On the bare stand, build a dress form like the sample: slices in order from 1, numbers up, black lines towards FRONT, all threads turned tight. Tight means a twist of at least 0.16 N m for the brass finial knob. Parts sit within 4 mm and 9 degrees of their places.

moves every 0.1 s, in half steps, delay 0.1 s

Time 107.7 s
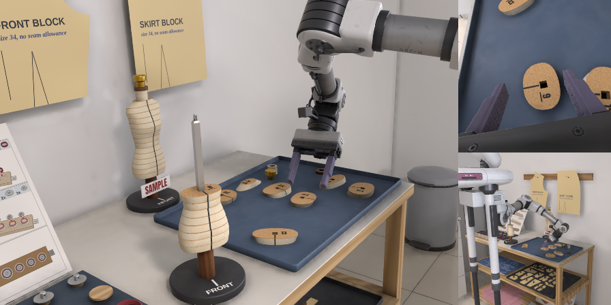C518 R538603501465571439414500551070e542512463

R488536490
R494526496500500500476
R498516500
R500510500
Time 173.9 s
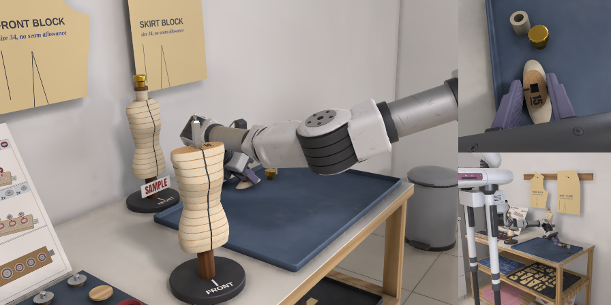C518 R508608532548571552573500432030e537555433

R500412496500488500500
R498402490500476500500
R498406486500468500500
R498418484500462498500
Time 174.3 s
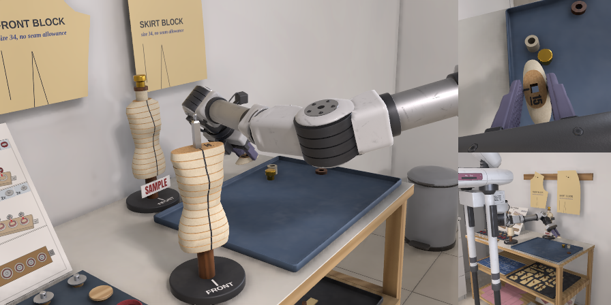C518 R508589531539571559583500444030e535548422

R498430484500462498500
R496438482500462500500
R494440480500462500500
R494442476500460498500
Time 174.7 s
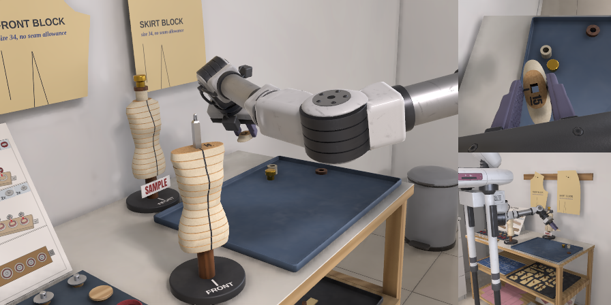C518 R507574527521571567595500470030e535541408

R494444472500460498500
R494446470500462500500
R492446468500462500500
R490448464500460500500
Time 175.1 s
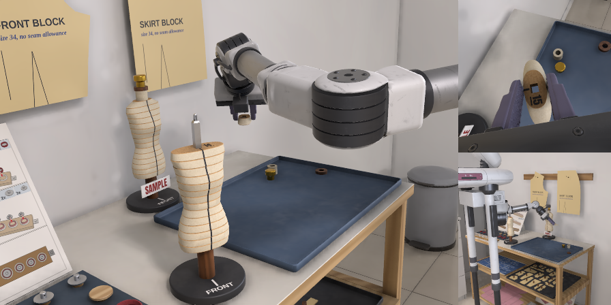C518 R506563521502571571600500498030e537531396

R490450462500460500500
R490454460500462500500e518446454
R490456456500462500500e518452462
R488458454500460500500e520456462
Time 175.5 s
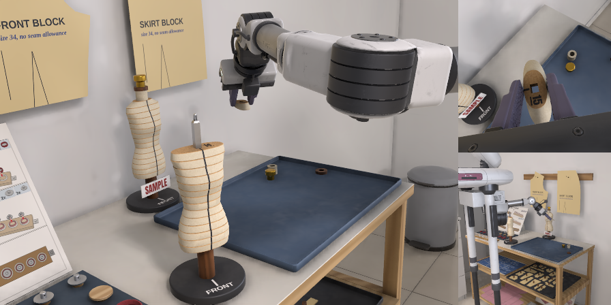C518 R504553512482570569597500526030e540520386

R488460452500460500500e520466464
R489464450500460498500e520470468
R487466448498460498500e520464472
R487468448498460500500
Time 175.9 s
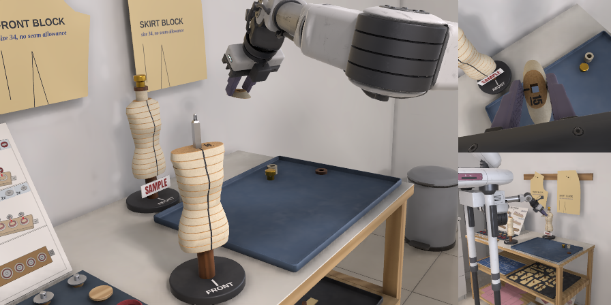C518 R501545502463571560585500553030e545512380

R489470446500460500500
R487472444500460500500
R487474442500462500500
R487478442500462500500
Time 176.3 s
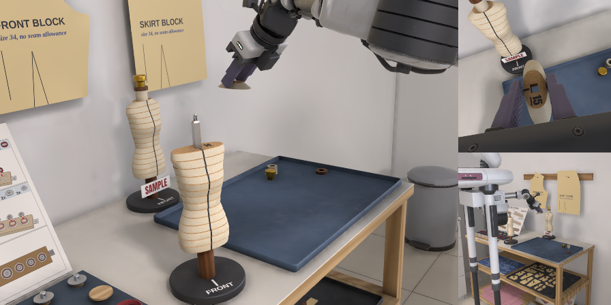C518 R499538490447570548567499574030e550505375

R485480442498460500500
R485482442498460500500
R487482442500460500500
R487484440500460500500
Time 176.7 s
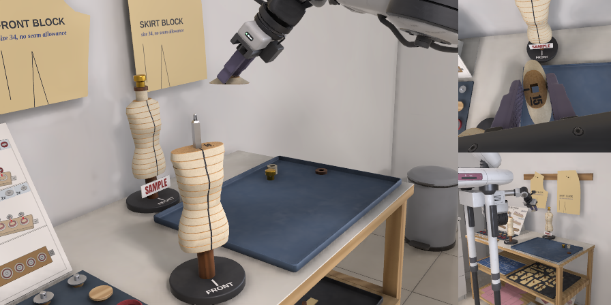C518 R496534478436570531543499590030e554499372

R487486440500460500500
R485490438498462500500
R485490438498462500500e500506496
R485492438500460500500e494516498
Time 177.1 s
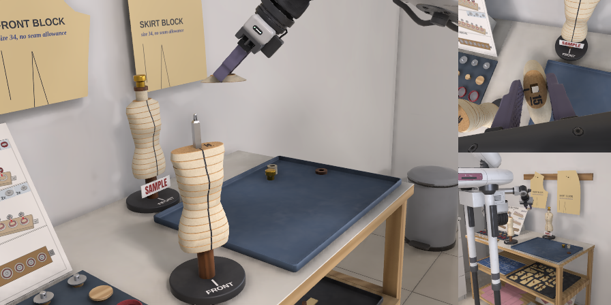C518 R493532465430571512516500599030e556496371

R485494440500460498500
R485496440500460500500
R485496438498460500500
R485500436498460500500
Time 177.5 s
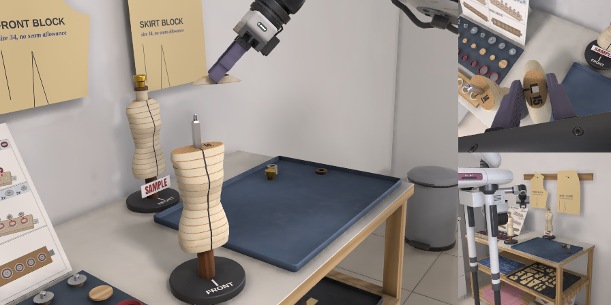C518 R490531452430571491487500599030e556495371

R485502434500460500500
R483506428500460500500
R481510420500464500500
R479518414500472500500
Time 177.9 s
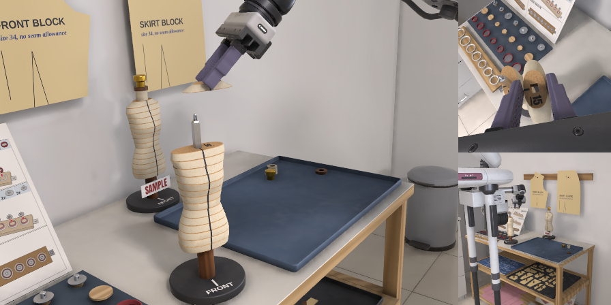C518 R486532436435571472460500592030e558493369

R481522422500480500500
R487520444
R492514470498496500500
hold
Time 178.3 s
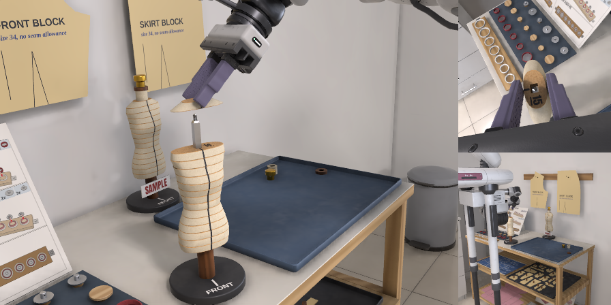C518 R483536424438571466452500588030e562495364

R500500498
hold
hold
R498508500
R496518498
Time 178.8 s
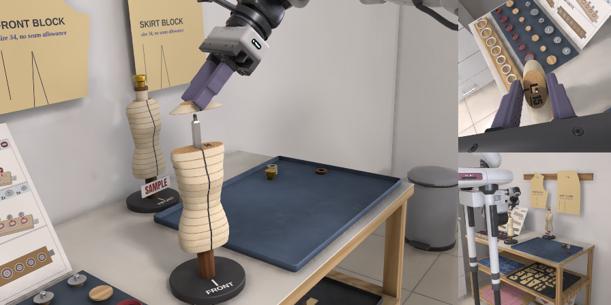C518 R483536424438571466452500588030e562496364

R496526498502500500500
R498528498
R500528500
R500532500
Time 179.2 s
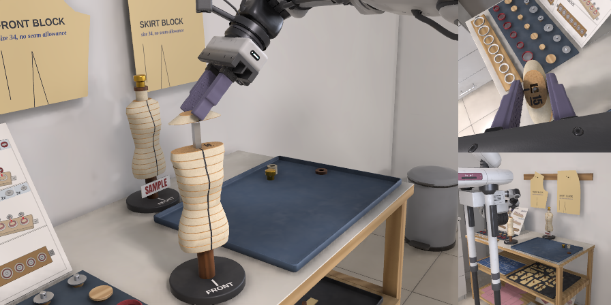C518 R483541423438571466452499588031e561498364

R500544500
R498544500500500500519
R500534500
R500524500
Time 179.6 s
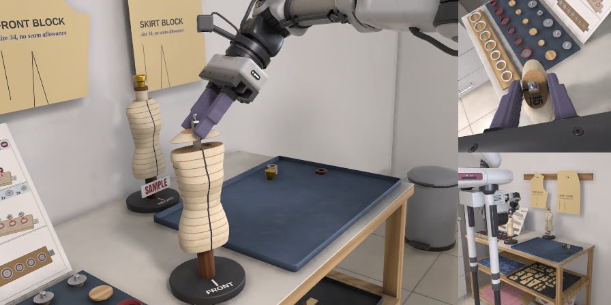C518 R483549424438571466452499588033e560502363

R500514500
R500504500
hold
hold
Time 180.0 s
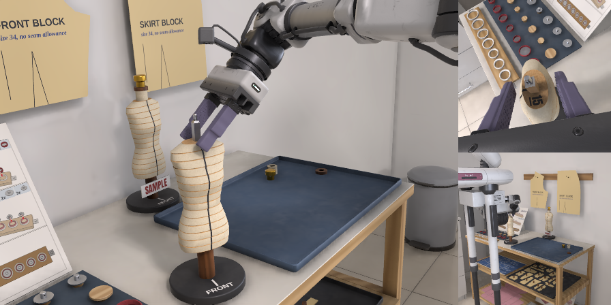C518 R483551423438571466452499588051e560503363

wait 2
R508490504
R518480512
R532468530
R539462552500504500500
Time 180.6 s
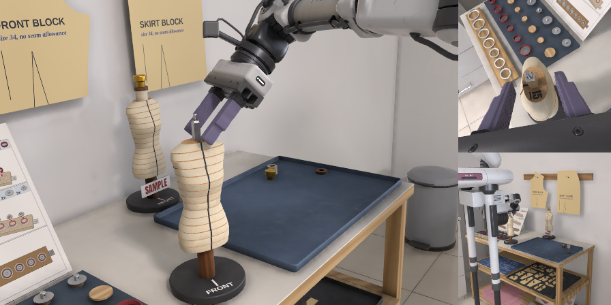C518 R486548426438571467452499588051e560501364

R537476582500514498500
R527498602500522496500
R517518610502530496500
R513528606502536496500
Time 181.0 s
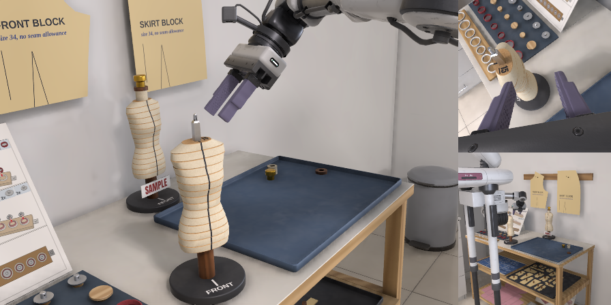C518 R492546446435572476465499594051e553499373

R513532602502538494500
R513534602502540494497
R513538602500540494497
R515540600500540496500
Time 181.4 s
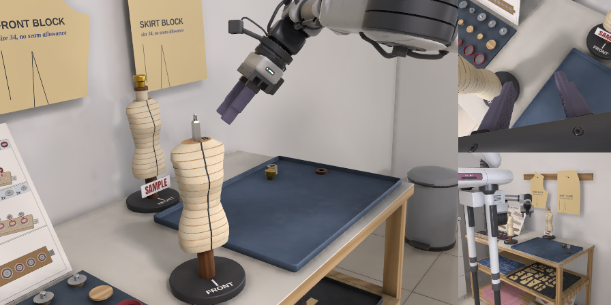C518 R495553468434575495493500600051e546504381

R517540598502540496500
R517542596502540494500
R519544596500540494500
R521546596498540496497
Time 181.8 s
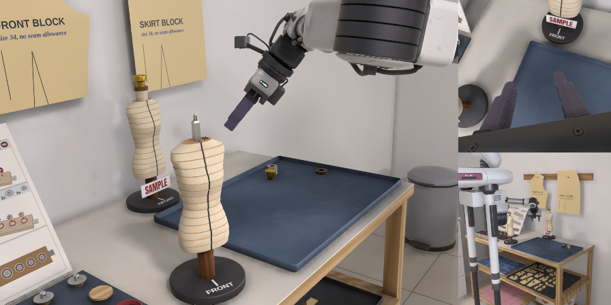C518 R498562488438577514521500598048e540509390

R525546594498540496500
R527546594500538494500
R529546592500538494500
R529548592498540496500e483526554
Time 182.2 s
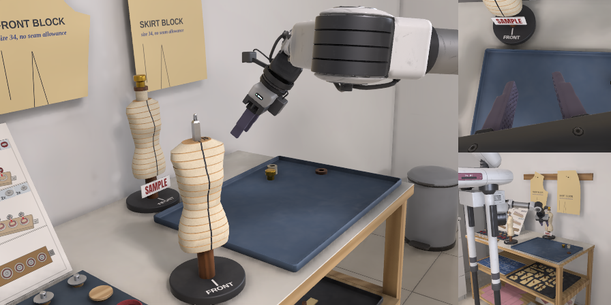C518 R504572508447580529547500588045e535516401

R531548590498540496500e487520556
R535548588498540496500
R539548588498540496500
R541548588496538496500
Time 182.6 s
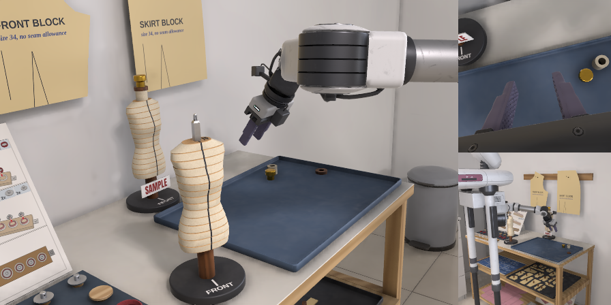C518 R511582527459582541571500571045e533521414

R543552586496536496500
R545554584498534498500
R545552578498526498500
R543548570498518498500
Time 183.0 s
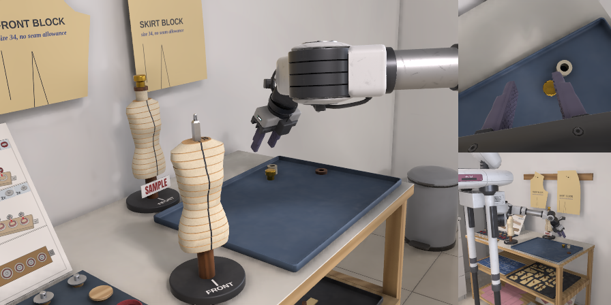C518 R520593545471584547585500552045e532528429

R531536550500510500500
R518526530
R506510514
hold
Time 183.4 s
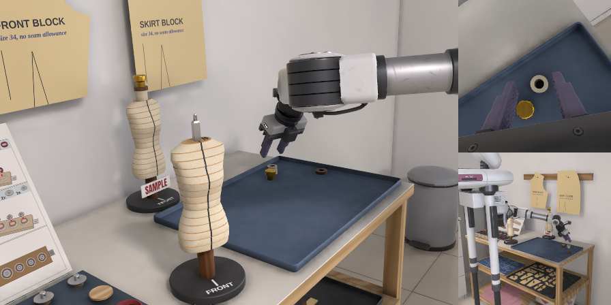C518 R524599552474584548588500548045e533532436

hold
hold
R498510502
R496520506
R496536510
